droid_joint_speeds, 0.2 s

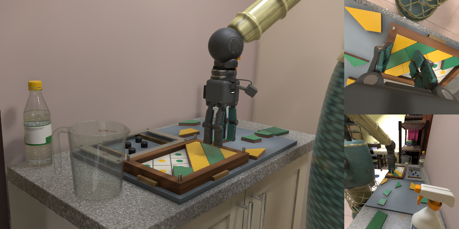R joints 146 14 55 128 -45 -52 61, 462 70 83, -1 1 -100, -32 95 2, 54. Torso joints 477. Camera -199 655 339, 81 -54 -23, -54 -84 3

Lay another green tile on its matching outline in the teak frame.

[-0.20, 0.56, -0.02, 0.09, -0.42, -0.36, -1.23, 0.52, -0.006]
